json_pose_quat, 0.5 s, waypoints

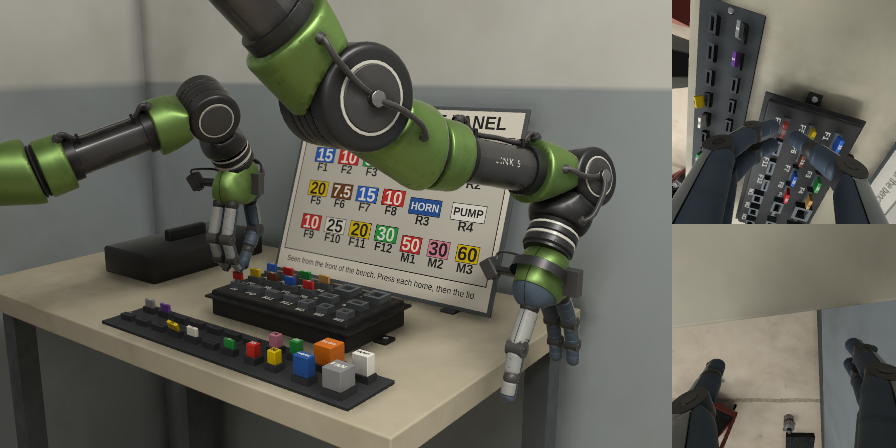R 569 -399 5, 0 0 -100, 100 0 0, 126, tips 0 -75 146, 12 74 147, -12 74 147. L 492 50 83, -6 0 -100, 97 22 -6, 10, tips 0 14 145, 12 -14 146, -12 -13 147. Base. Camera -225 -773 376, 73 64 -22, 66 -75 -1
{"right": {"position": [0.569, -0.399, 0.005], "rotation": [0.001, -0.707, -0.707, 0.000], "gripper": 0.126, "thumb": [0.000, -0.075, 0.146], "index": [0.012, 0.074, 0.147], "middle": [-0.012, 0.074, 0.147]}, "left": {"position": [0.492, 0.050, 0.083], "rotation": [0.021, -0.623, -0.781, 0.020], "gripper": 0.010, "thumb": [0.000, 0.014, 0.145], "index": [0.012, -0.014, 0.146], "middle": [-0.012, -0.013, 0.147]}, "base": [0.000, 0.000, 0.000]}

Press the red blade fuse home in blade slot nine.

{"left": {"position": [0.490, 0.051, 0.085], "rotation": [-0.002, -0.696, -0.718, -0.002], "thumb": [0.000, 0.014, 0.146], "index": [0.012, -0.013, 0.146]}}
